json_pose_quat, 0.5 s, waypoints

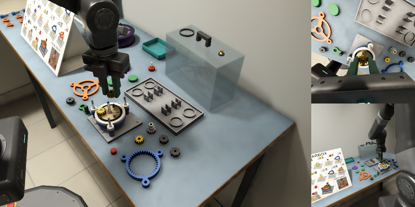R 451 20 107, 0 0 -100, 79 -62 0, 25. Base. Camera 407 -542 567, 22 70 -68, 95 -31 -1
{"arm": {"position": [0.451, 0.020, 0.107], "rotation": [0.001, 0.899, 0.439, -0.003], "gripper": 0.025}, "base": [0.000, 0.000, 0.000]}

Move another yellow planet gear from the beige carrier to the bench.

{"arm": {"position": [0.431, 0.079, 0.110], "rotation": [-0.001, 0.949, 0.314, -0.001], "gripper": 0.000}, "base": [-0.001, 0.000, 0.000]}
